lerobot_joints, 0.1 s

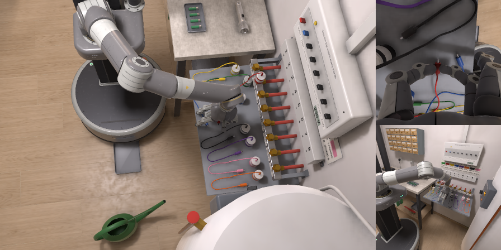R joints -18 67 57 85 138 -76 34, 444 489 25, 2 -4 -100, -22 -97 4, 6, tips 0 -17 158, 30 94 176, 0 12 162, -30 94 177. Torso joints 736. Base. Camera 955 190 1597, -30 9 -95, 11 99 6
{"j1.pos": -18.2, "j2.pos": 67.4, "j3.pos": 56.8, "j4.pos": 85.2, "j5.pos": 138.5, "j6.pos": -75.8, "j7.pos": 34.1, "grip.pos": 4, "thumb_x.pos": 0.0, "thumb_y.pos": -17.0, "thumb_z.pos": 158.3, "index_x.pos": 30.3, "index_y.pos": 93.8, "index_z.pos": 176.3, "middle_x.pos": 0.0, "middle_y.pos": 12.0, "middle_z.pos": 161.7, "ring_x.pos": -30.3, "ring_y.pos": 93.9, "ring_z.pos": 177.0, "t1.pos": 736.1, "forward.pos": 0.0, "left.pos": 0.0, "turn_left.pos": 0.0}

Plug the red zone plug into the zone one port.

{"j1.pos": -18.2, "j2.pos": 67.4, "j3.pos": 56.7, "j4.pos": 85.1, "j5.pos": 138.5, "j6.pos": -75.8, "j7.pos": 34.1, "grip.pos": 0, "thumb_x.pos": 0.0, "thumb_y.pos": -10.5, "thumb_z.pos": 153.8, "index_x.pos": 30.3, "index_y.pos": 93.5, "index_z.pos": 176.9, "middle_x.pos": 0.0, "middle_y.pos": 2.5, "middle_z.pos": 156.2, "ring_x.pos": -30.3, "ring_y.pos": 94.0, "ring_z.pos": 176.9, "t1.pos": 736.1, "forward.pos": 0.0, "left.pos": 0.0, "turn_left.pos": 0.0}
